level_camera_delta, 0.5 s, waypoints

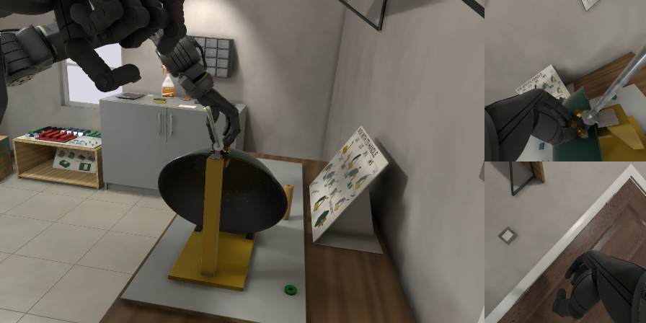R -61 29 264, 63 77 -10, 76 -64 -11, 11, tips 14 23 91, 14 56 92, 5 36 62, -8 34 55, -17 33 50. L -27 224 759, 0 100 0, -96 0 -26, 12, tips 12 -27 105, 17 -52 105, 3 -51 105, -10 -52 102, -23 -54 92. Base. Camera 538, 3 33 94, 100 -8 0

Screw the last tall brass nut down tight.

R500500500500500500501t500500500i501499500m500500500r500500500l500500499 L500501500500482500499t500500500i500499500m500500500r500500500l500500500 B500500500
